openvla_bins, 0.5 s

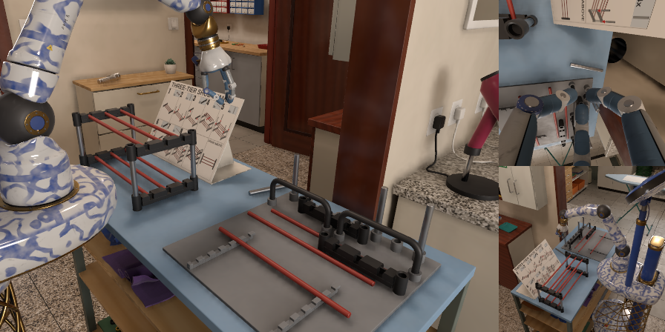R -69 -199 1126, 26 86 44, 94 -33 10, 13, tips 0 -15 146, 12 7 147, -13 7 147. Base. Camera 1366, 2 -92 -40

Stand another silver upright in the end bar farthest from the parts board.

157 191 149 111 69 110 69 128 122 128 132 131 128 123 131 128 128 128 128
